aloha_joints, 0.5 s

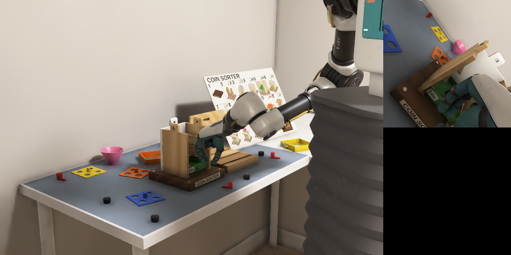R joints -37 36 114 -20 -66 75, 250 -468 81, -3 -24 -97, 70 -70 15, 14, tips 14 32 124, 24 62 126, 6 61 126, -10 41 65, -21 39 59. Torso joints 444. Base. Camera 715 791 516, -30 -92 -24, -95 31 -1
[-0.641, 0.628, 1.989, -0.354, -1.149, 1.307, 0.15, 0.014, 0.032, 0.124, 0.024, 0.062, 0.126, 0.006, 0.061, 0.126, -0.010, 0.041, 0.065, -0.021, 0.039, 0.059, 0.444, 0.000, 0.000, 0.000]

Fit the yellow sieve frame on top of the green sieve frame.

[-0.652, 0.611, 2.008, -0.366, -1.157, 1.300, 0.15, 0.015, 0.032, 0.124, 0.024, 0.062, 0.126, 0.006, 0.061, 0.126, -0.010, 0.040, 0.066, -0.021, 0.039, 0.059, 0.444, 0.000, 0.000, 0.000]
